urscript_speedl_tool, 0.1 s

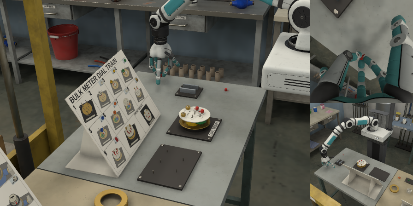R 0 811 1796, 0 100 0, -89 0 45, 9, tips 0 -11 147, 100 -32 139, 7 10 146, -8 11 147, -105 -35 136. Base. Camera 852, -2 47 88, 100 4 0

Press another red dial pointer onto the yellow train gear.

speedl(in_tool([0.135, -0.128, -0.097, -0.01, 0.00, 0.51]), a=5)
rq_move(255)
set_thumb([0.000, 0.000, 0.000])
set_index([0.000, 0.000, 0.000])
set_middle([0.000, 0.000, 0.000])
set_ring([0.000, 0.000, 0.000])
set_little([0.000, 0.000, 0.000])
set_base([0.000, 0.000, 0.00])
